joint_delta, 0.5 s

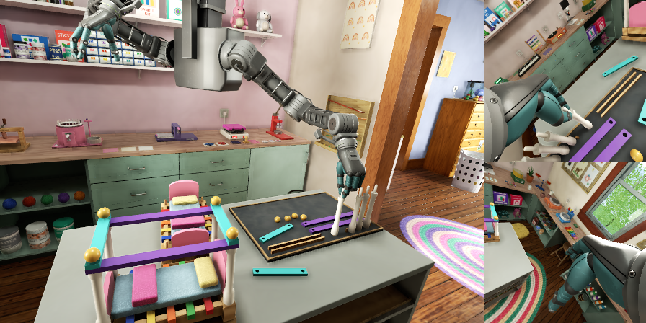R joints 112 15 -91 92 -105 86 -102, 544 49 517, 0 0 -100, 100 0 0, 96, tips 15 -12 123, 21 106 124, 4 106 125, -13 107 122. L joints -41 36 59 91 52 -56 0, 217 779 165, 0 0 -100, -73 -69 0, 0, tips 15 -37 124, 16 -56 126, 6 -44 68, -10 -40 60. Torso joints 604. Base. Camera 1006 909 507, -79 -51 -34, -56 82 6

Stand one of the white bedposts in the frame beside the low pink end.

L497523502587459433607501t500494498i501506498m500500498r500499499 B500500500
